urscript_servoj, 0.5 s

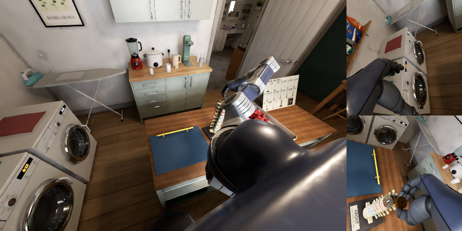R joints 69 82 34 23 3 -111 -97, 323 -705 1195, 0 1 -100, 90 44 0, 21, tips 15 28 124, 24 65 125, 6 64 125, -10 43 56, -22 42 51. L joints 66 91 -49 93 77 -97 22, 494 347 1364, 0 0 -100, -100 0 0, 96, tips 15 12 123, 21 -106 124, 4 -106 125, -13 -107 122, -28 -104 102. Torso joints 761. Base. Head -40 45. Camera 94 -53 1627, 54 -46 -70, -64 -76 0
servoj([1.1982, 1.4344, 0.6018, 0.4099, 0.0479, -1.9294, -1.6981]) # right
rq_move(200) # right
set_thumb([0.015, 0.028, 0.124]) # right
set_index([0.024, 0.065, 0.125]) # right
set_middle([0.006, 0.064, 0.125]) # right
set_ring([-0.010, 0.043, 0.056]) # right
set_little([-0.022, 0.042, 0.051]) # right
servoj([1.1460, 1.5904, -0.8533, 1.6155, 1.3419, -1.6971, 0.3753]) # left
rq_move(0) # left
set_thumb([0.015, 0.012, 0.123]) # left
set_index([0.021, -0.106, 0.124]) # left
set_middle([0.004, -0.106, 0.125]) # left
set_ring([-0.013, -0.107, 0.122]) # left
set_little([-0.028, -0.104, 0.102]) # left
set_torso([0.761])
set_base([0.000, 0.000, 0.0000])
set_head([-0.7004, 0.7792])

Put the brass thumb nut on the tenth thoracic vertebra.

servoj([1.1695, 1.3649, 0.5701, 0.5629, 0.0900, -2.0011, -1.6805]) # right
rq_move(239) # right
set_thumb([0.016, 0.037, 0.122]) # right
set_index([0.023, 0.061, 0.124]) # right
set_middle([0.006, 0.060, 0.123]) # right
set_ring([-0.010, 0.043, 0.057]) # right
set_base([0.000, 0.000, 0.0004])
set_head([-0.6989, 0.7791])
